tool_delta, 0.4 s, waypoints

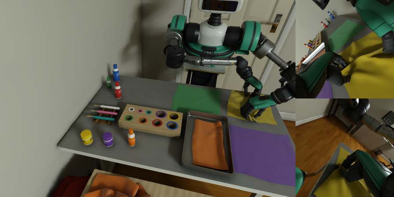R 577 615 827, 0 100 -1, 97 -1 -25, 10, tips 15 35 124, 20 60 126, 4 60 126, -13 54 122, -27 56 109. L 513 614 664, -1 100 0, 94 1 -33, 33, tips 15 -24 125, 21 -71 126, 4 -74 126, -12 -68 122, -27 -70 109. Base. Camera 630, 1 61 79, 100 -1 0

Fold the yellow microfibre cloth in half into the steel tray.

R499498505501500499501t500500500i500500500m500500500r500501500l499501500 L500502504497500500467t504461483i499523492m500515495r500503500l500503500 B500500500
